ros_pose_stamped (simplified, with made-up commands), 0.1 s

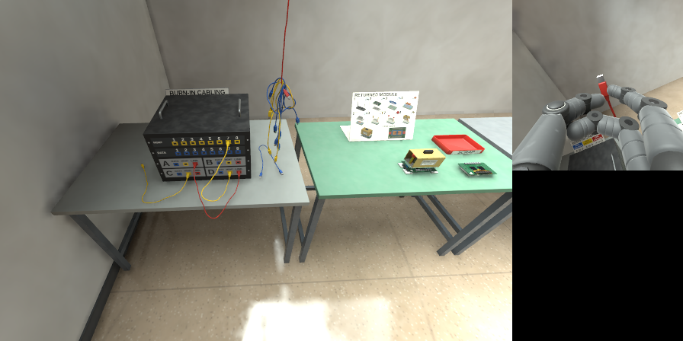R 1014 -153 1894, 98 -7 -17, -14 -87 -46, 0, tips 0 0 169, 15 25 179, -15 -24 120. Base. Head -3 43. Camera 141 -11 1688, 73 -4 -68, -6 -100 0
pose: {position: {x: 1.0135, y: -0.1527, z: 1.8940}, orientation: {x: -0.734, y: 0.211, z: -0.632, w: 0.135}}
gripper: {position: 0.0000}
thumb: {thumb_x: 0.0000, thumb_y: 0.0003, thumb_z: 0.1689}
index: {index_x: 0.0152, index_y: 0.0253, index_z: 0.1787}
middle: {middle_x: -0.0152, middle_y: -0.0239, middle_z: 0.1200}
base: {forward: 0.0000, left: 0.0000, turn_left: 0.000}
head: {pan: -0.060, tilt: 0.747}

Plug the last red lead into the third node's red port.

pose: {position: {x: 1.0137, y: -0.1525, z: 1.9144}, orientation: {x: -0.733, y: 0.211, z: -0.632, w: 0.135}}
thumb: {thumb_x: 0.0000, thumb_y: 0.0170, thumb_z: 0.1569}
index: {index_x: 0.0152, index_y: 0.0022, index_z: 0.1706}
middle: {middle_x: -0.0152, middle_y: -0.0252, middle_z: 0.1187}
head: {pan: -0.061, tilt: 0.749}
